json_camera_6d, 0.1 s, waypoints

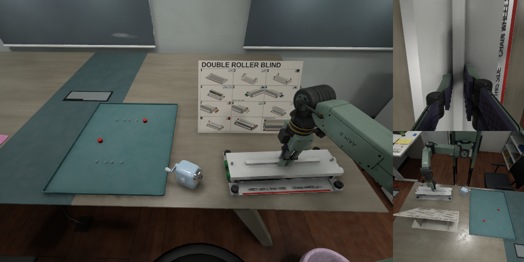R 301 97 645, 3 71 70, 5 70 -71, 14. Base. Head 2 45. Camera 1346, 0 -71 -70
{"arm": {"position": [0.301, 0.097, 0.645], "rotation": [0.999, -0.052, 0.013, 0.045, 0.700, -0.712], "gripper": 0.014}, "base": [0.000, 0.000, 0.000], "head": [0.031, 0.780]}

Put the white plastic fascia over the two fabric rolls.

{"arm": {"position": [0.301, 0.097, 0.645], "rotation": [0.998, -0.055, 0.007, 0.044, 0.701, -0.712], "gripper": 0.026}, "base": [0.000, 0.000, 0.000], "head": [0.033, 0.781]}
